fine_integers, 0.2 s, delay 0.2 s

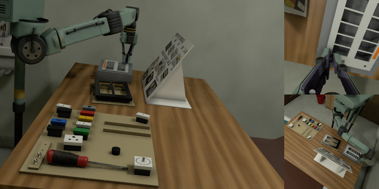R 419 633 69, 0 0 -100, -85 -52 0, 7. Base. Camera 939 -1144 454, -21 93 -29, 95 26 14
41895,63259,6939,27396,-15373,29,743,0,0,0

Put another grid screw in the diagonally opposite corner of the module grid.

41354,63286,6834,17897,-25865,-9,0,-12,12,1
